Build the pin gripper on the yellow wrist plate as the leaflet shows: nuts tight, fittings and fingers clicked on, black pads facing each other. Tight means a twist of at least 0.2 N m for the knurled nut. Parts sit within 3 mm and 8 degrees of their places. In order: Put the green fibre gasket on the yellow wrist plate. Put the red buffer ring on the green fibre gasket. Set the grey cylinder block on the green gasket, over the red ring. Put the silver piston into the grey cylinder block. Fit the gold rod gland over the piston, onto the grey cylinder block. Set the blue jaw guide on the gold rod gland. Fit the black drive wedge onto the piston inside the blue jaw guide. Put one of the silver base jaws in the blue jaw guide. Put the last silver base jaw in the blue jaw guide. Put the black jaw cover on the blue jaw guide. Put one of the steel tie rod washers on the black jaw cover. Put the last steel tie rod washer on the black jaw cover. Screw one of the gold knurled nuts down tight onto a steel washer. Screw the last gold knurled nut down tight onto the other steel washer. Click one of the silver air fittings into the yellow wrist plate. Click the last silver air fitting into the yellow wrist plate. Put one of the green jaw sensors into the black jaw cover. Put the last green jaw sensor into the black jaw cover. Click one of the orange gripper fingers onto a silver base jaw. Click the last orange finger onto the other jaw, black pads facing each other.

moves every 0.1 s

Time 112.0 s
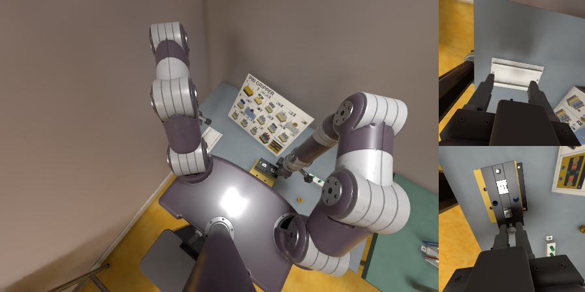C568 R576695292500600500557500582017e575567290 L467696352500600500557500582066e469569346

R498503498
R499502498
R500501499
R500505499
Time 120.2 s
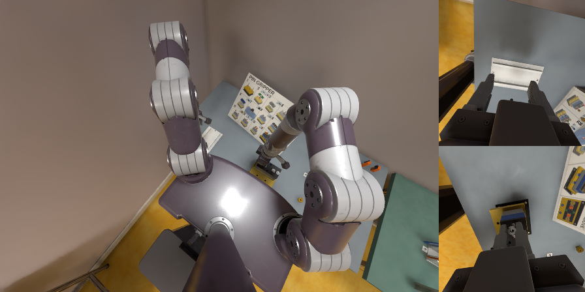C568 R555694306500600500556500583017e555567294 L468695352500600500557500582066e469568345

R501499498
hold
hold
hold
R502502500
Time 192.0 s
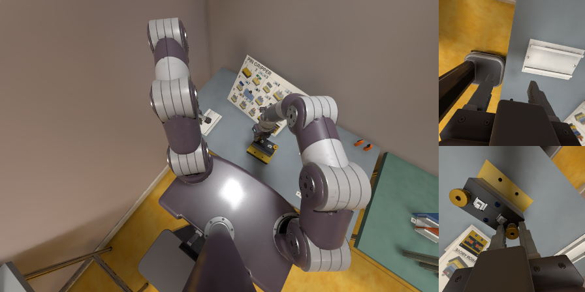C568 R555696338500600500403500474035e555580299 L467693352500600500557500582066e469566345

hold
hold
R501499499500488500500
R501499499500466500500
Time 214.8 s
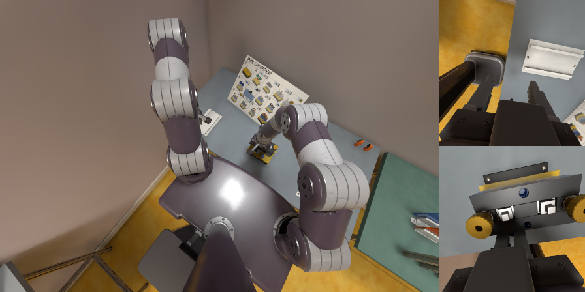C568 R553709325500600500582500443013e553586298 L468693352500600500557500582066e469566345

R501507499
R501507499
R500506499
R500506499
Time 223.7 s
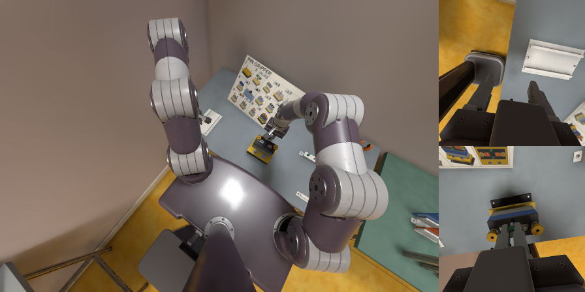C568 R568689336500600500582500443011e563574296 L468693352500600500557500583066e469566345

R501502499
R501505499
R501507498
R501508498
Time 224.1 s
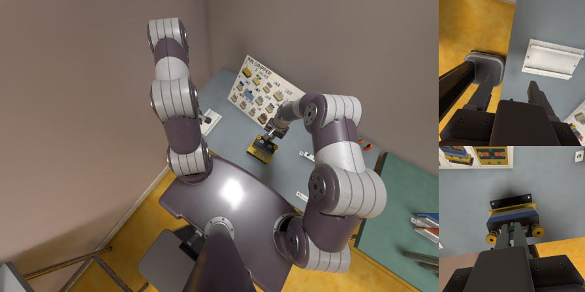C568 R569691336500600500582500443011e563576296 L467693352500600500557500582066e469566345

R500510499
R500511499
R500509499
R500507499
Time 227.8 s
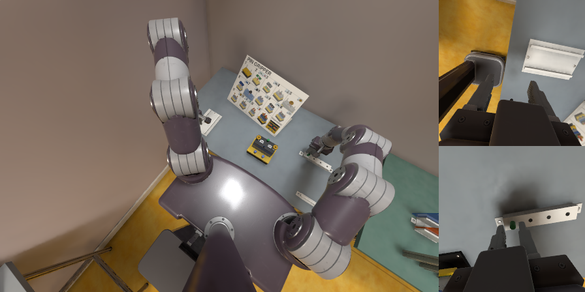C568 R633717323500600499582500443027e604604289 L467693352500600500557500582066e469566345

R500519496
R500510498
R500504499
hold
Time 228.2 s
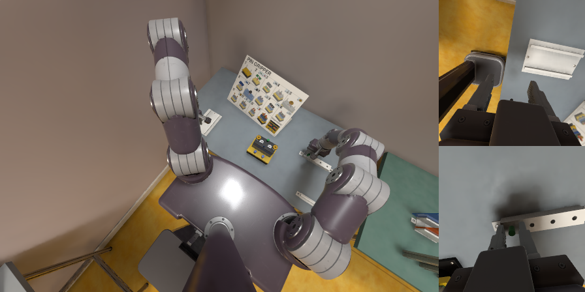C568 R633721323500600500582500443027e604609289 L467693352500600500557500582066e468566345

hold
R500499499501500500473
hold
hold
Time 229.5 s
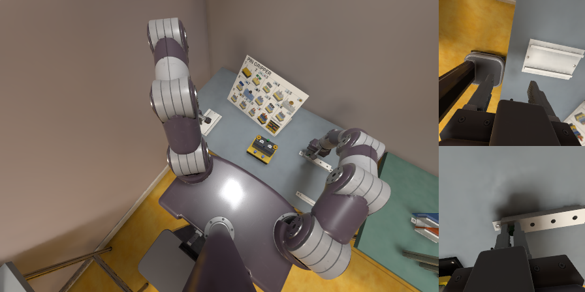C568 R633721323500600500582500443011e604609289 L467693352500600500557500582066e468566345

R499482499
R496466499
R481462499
R466464500
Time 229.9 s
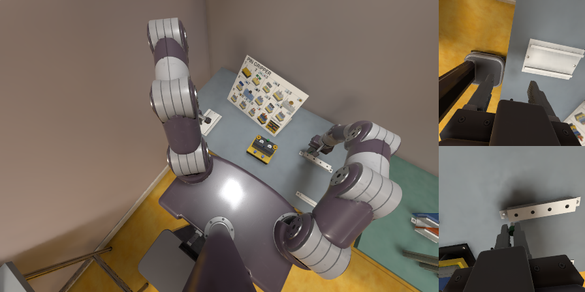C568 R627708324501600501582500443011e601596289 L467693352500600500557500582066e468566345

R451464501
R441464502
R437465502
R436465501
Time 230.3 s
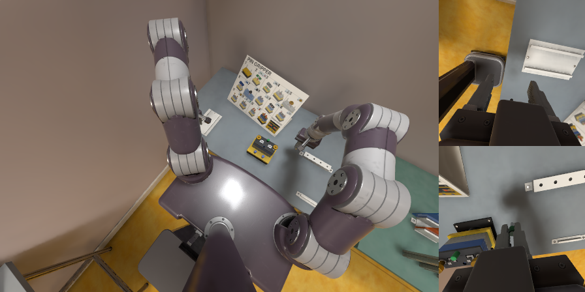C568 R602692325502600501582499443011e587577290 L467693352500600500557500583066e469566345

R436467502
R435472502499500502500
R437485502
R440498501
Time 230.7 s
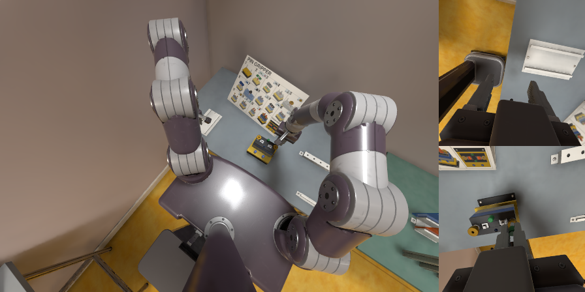C568 R574683327501600500582499443011e569566290 L467693352500600500557500583066e469566345

R453511501
R470518500
R485513499
hold
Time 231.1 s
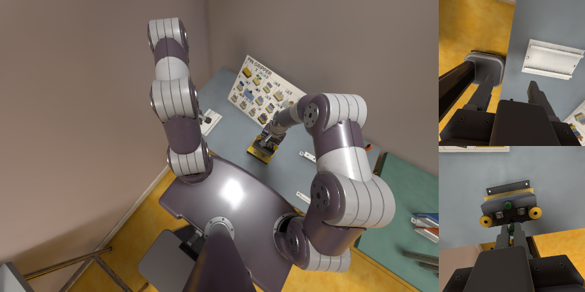C568 R563689328500600500582500443011e560570292 L468693352500600500557500582066e469566345

hold
hold
hold
hold
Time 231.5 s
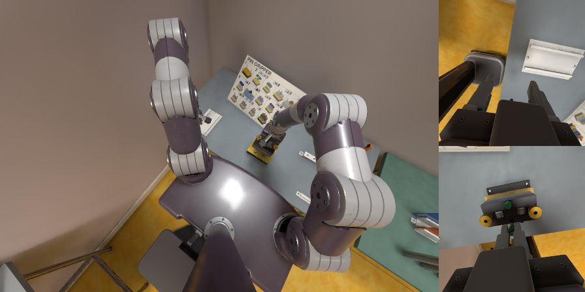C568 R563688328500600500582500443011e560570292 L468693352500600500557500582066e469566345

hold
hold
R500503499
R500506499
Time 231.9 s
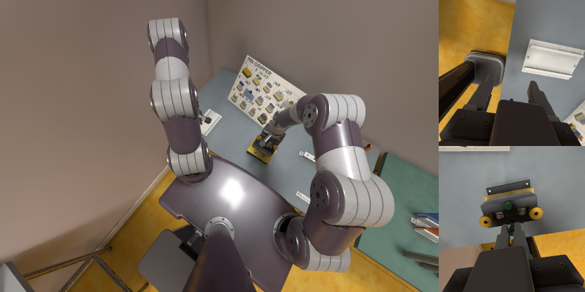C568 R563690328500600500582500443011e560570293 L468693352500600500557500582066e469566345

R500507499
R500508499
R500510499
R500511499
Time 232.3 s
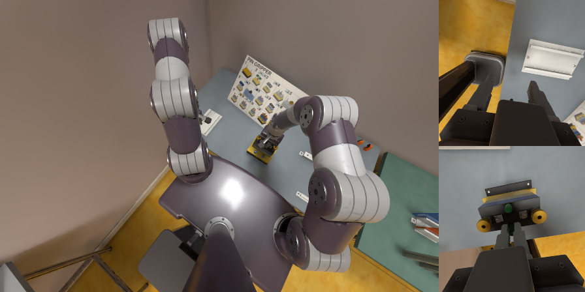C568 R563694328500600500582500443011e560574294 L468693352500600500557500582066e469566345

R500509498
R500510498
R500505499
hold
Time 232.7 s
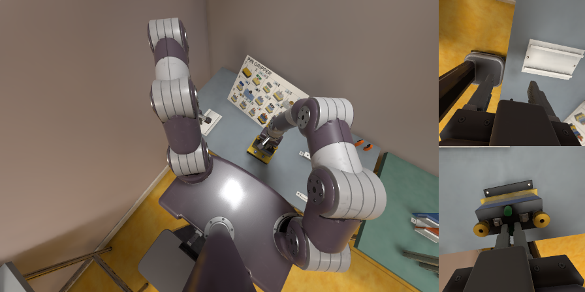C568 R563697328500600500582500443011e560576295 L467693352500600500557500582066e469566345

hold
hold
hold
R500499499500500500511
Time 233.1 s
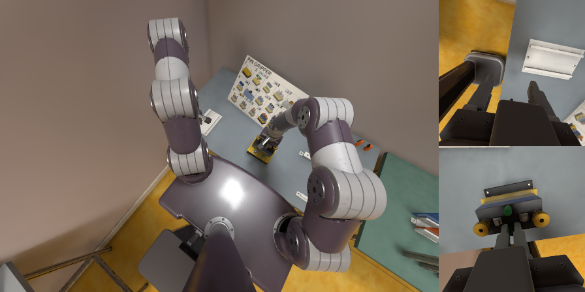C568 R563697328500600500582500443014e560576296 L468693352500600500557500582066e469566345

hold
hold
hold
R501495498
R501487498
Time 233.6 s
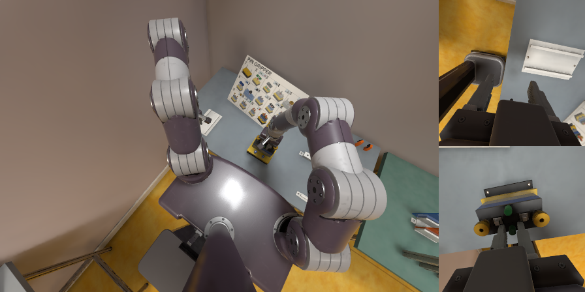C568 R563696328500600500582500443022e560576295 L468693352500600500557500582066e469566345

R500483498
R500484498
R500489499
hold
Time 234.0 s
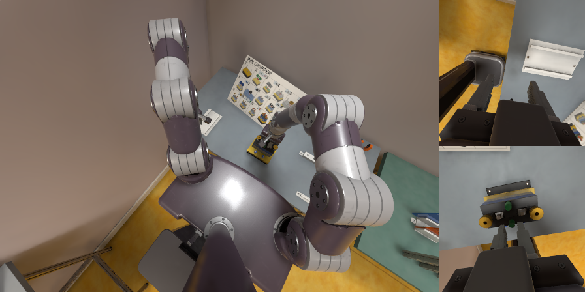C568 R563690328500600500582500443022e560571293 L468693352500600500557500582066e469566345

hold
hold
B502498500
B508493500
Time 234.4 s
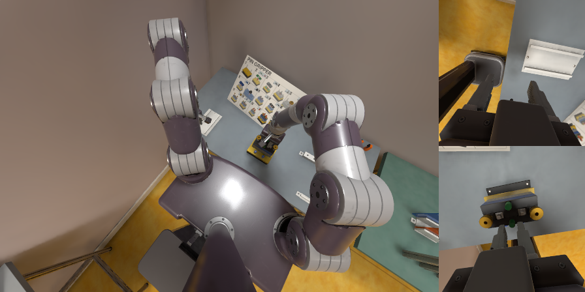C568 R563690328500600500582500443022e561571293 L468693352500600500557500582066e470566345

B517485500
B525477500
B532470500
B539465500
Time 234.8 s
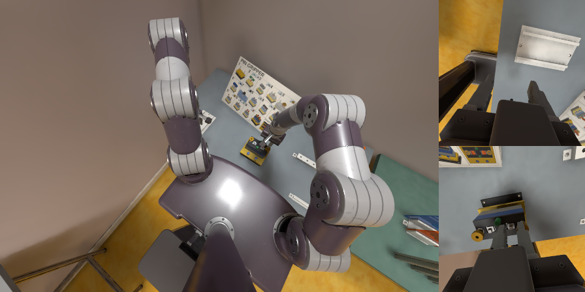C568 R564689328500600500582500443022e562571293 L469693352501600500557500582066e471566345

B543461500
B545458501
B547458501
B546458500
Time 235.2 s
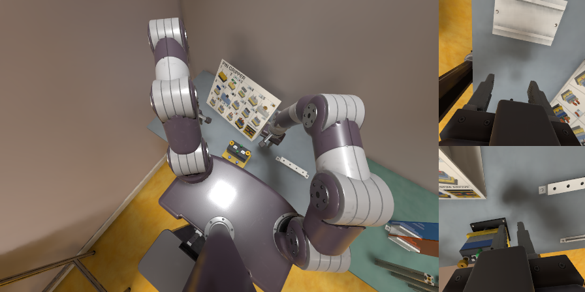C568 R563690328500600500582500443022e560571293 L468693352500600500557500582066e469566345

B543460500
B540464500
B535469500
B527475500
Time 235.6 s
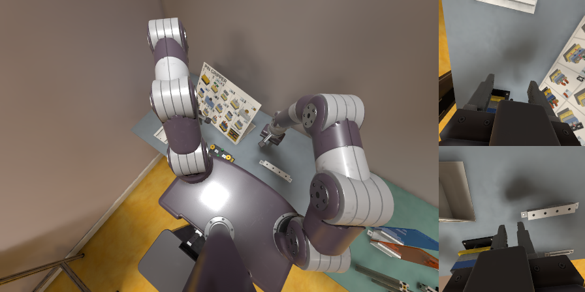C568 R562690328500600500582500443022e558571293 L467693352500600500557500582066e467566345

B519483500
R497498498 B511491500
hold
hold
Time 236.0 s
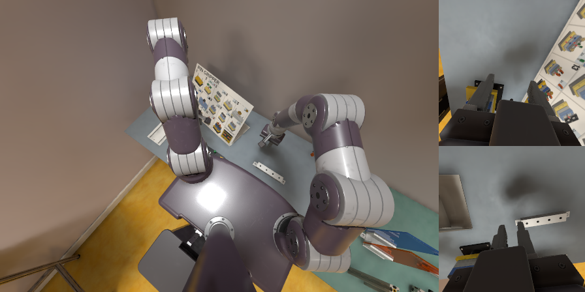C568 R562690327500600500582500443022e558570292 L467693352500600500557500582066e467566344

hold
hold
hold
hold
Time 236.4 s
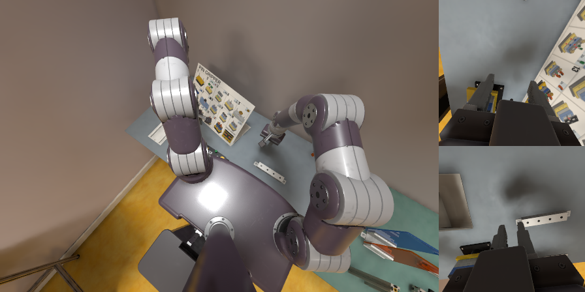C568 R563690328500600500582500443022e560571293 L468693352500600500556500583066e469566345

hold
hold
R517503497500508500512
R537508495500517500500
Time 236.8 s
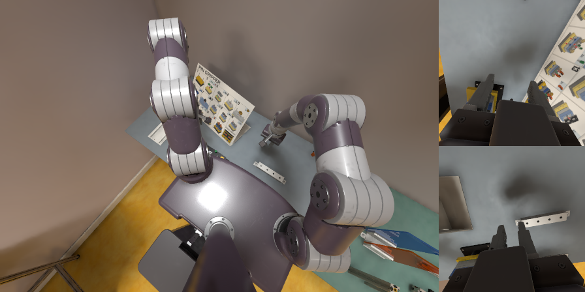C568 R566690328500600500579500439034e563571293 L468693352500600500556500583066e469566345

R554512493500525500500
R564514492500530500500
R568514492501531500500
R569514492501532499500
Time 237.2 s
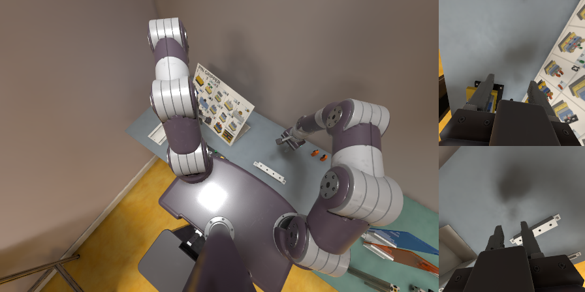C568 R591696325499600500548501412034e579577292 L467693352500600500557500582066e469566345

R569514491500532499500
R568514491500532499500
R569515491500533498500
R570515491500532498500
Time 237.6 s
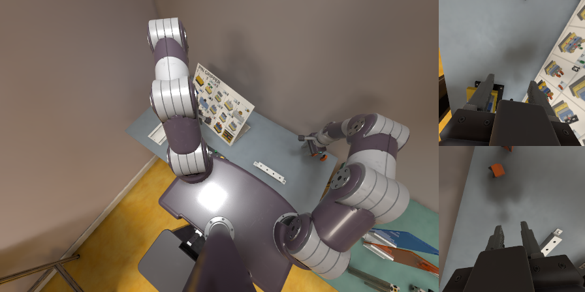C568 R621703321499600500500500400034e598588289 L467693352500600500557500582066e469566345

R569515491500532499500
R565514492500530499500
R554511493500525499500 L500499499
R540508494500519498500
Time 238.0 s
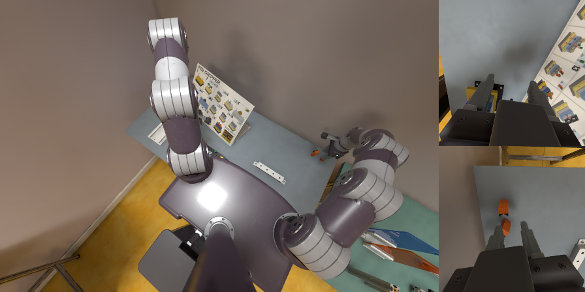C568 R648709318498600500457499410034e611604284 L467693352500600500557500582066e468566345

R522504496501510498500
hold
hold
R499499499500500499500
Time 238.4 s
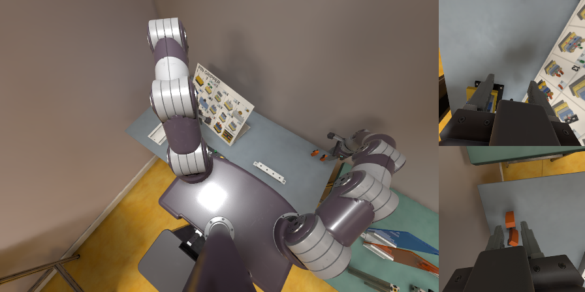C568 R654711317500600500449500414034e614608282 L467693352500600500557500583066e468566345

R500499499
R501501500
R502508500
R503515500500501500500
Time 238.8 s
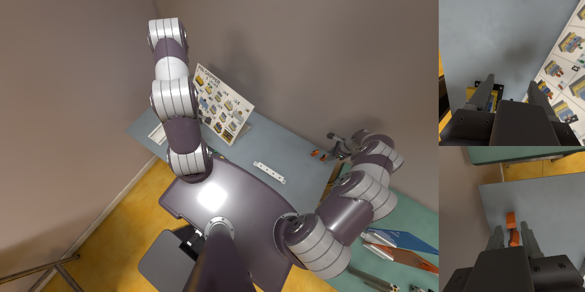C568 R655712318500600500449500414034e614610282 L467693352500600500557500582066e468566345

R502518500
R500517500
R499513499
R500508499
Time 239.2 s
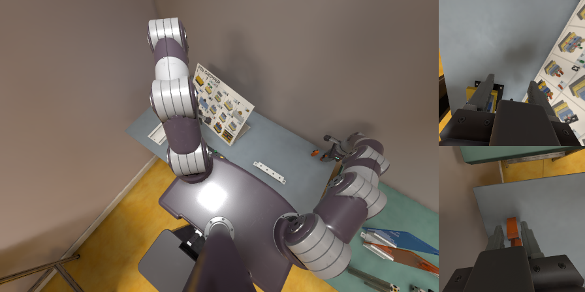C568 R655720318500600500448500414034e614619282 L467693352500600500557500582066e468566345

hold
R500500499
hold
R499499499500500500466
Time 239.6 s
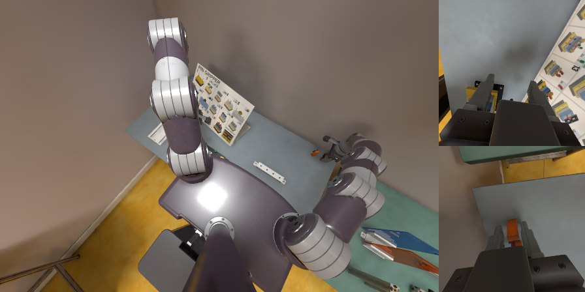C568 R655721318500600500448500414034e614620282 L467693352500600500557500582066e468566345

hold
hold
hold
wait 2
R500482499
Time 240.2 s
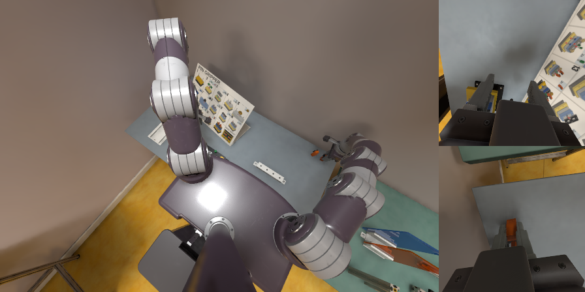C568 R655720318500600500448500414019e613620282 L467693352500600500557500582066e468566345

R499465499
R499460498
R498465498
R499479498
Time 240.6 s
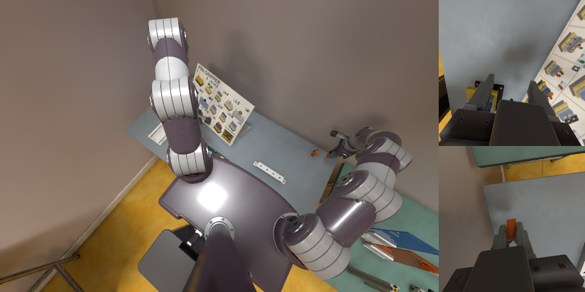C568 R655705318501600500448501414019e614604282 L467693352500600500557500583066e469566345

R500493499
hold
R500499499
B500501500
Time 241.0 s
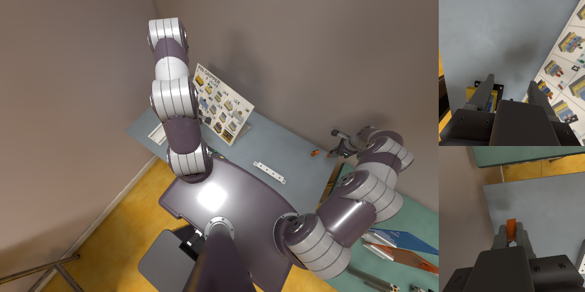C568 R655705318500600500448500414019e614603282 L467693352500600500557500582066e468566345

B496508500
B490521500
B484534500
B480543500
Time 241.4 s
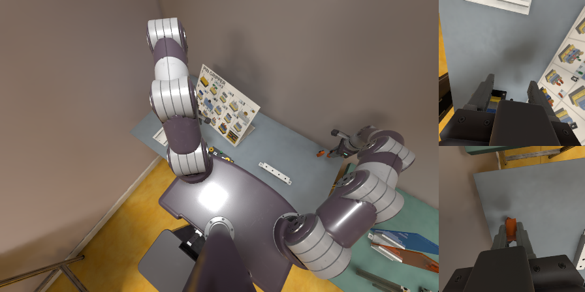C568 R653705318499600500448500414019e614603282 L465693352500600500557500582066e468566345

B478546500
B479544500
B483537501
B489524501
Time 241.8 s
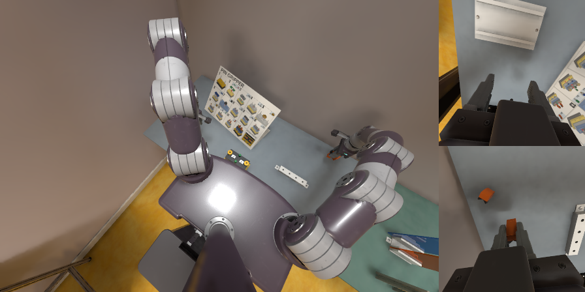C568 R657704318500600500448500414019e618603281 L469693352501600500556500583066e473566344

B495510500
hold
hold
hold
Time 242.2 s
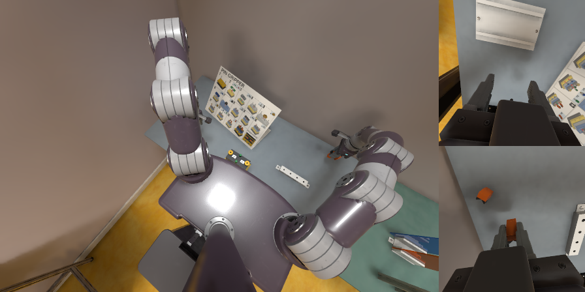C568 R655705318499600500448500414019e613604282 L467693352500600500557500582066e467566345

hold
hold
hold
hold
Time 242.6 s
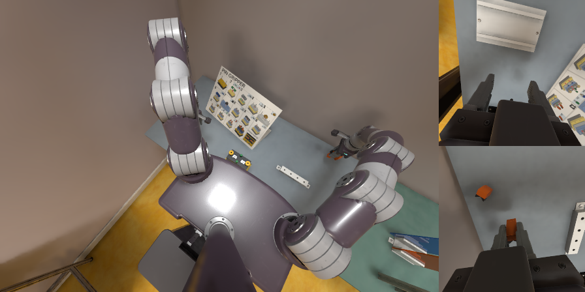C568 R655704318500600500448500414019e614603282 L467693352500600500557500582066e469566345

hold
hold
R483496497
R464492495
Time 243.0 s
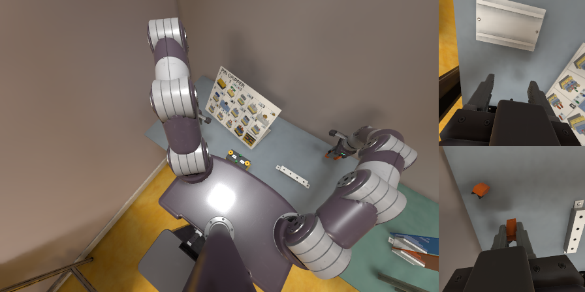C568 R650704317500600500448500414019e612600282 L467693352500600500557500582066e468566345

R449488494500501500500
R439486493
R435486492499501501500
R435486492
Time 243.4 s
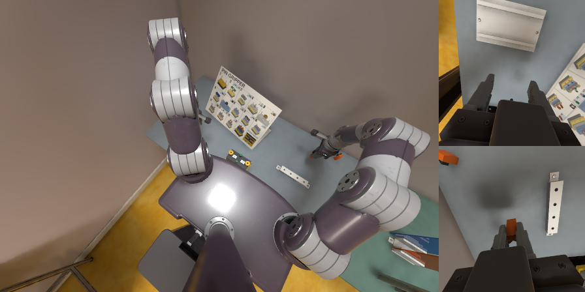C568 R624698315501600500447501415019e601583285 L467693352500600500557500583066e469566345

R435486492499501502500
R434487492500501502500
R434487492500501501500
R434486492
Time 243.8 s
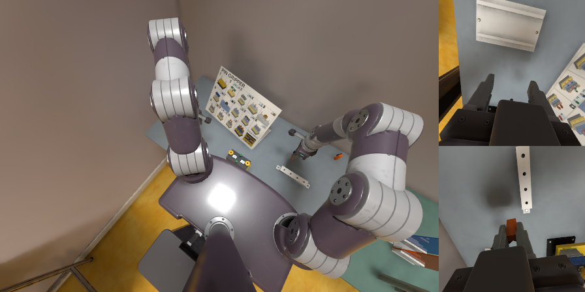C568 R595692313501600500446501416019e584571286 L467693352500600500557500583066e469566345

R435486491499501501500
R435487491
R435487492500501502500
R435486492
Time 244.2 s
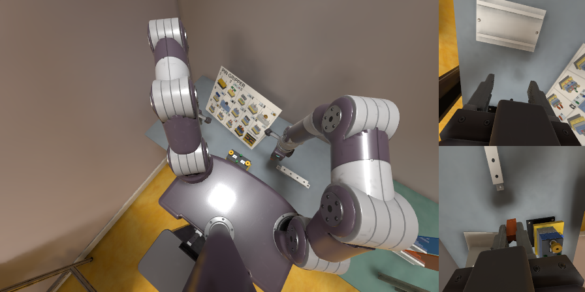C568 R567686310501600500445501417019e565563285 L468693352500600500557500583066e469566345

R435486492500501502500
R435487492
R441490493500501501500
R451495493499501501500
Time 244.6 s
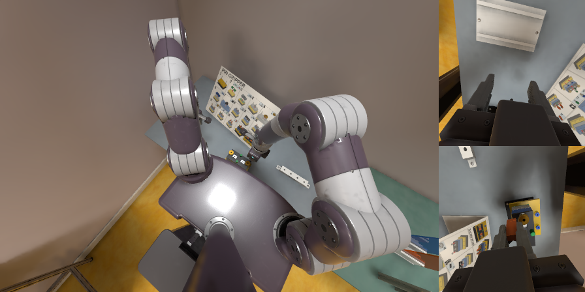C568 R540681307501600500444501417019e547559281 L468693352500600500557500583066e469566345

R468505495
R483513497
R493510499
R499503499
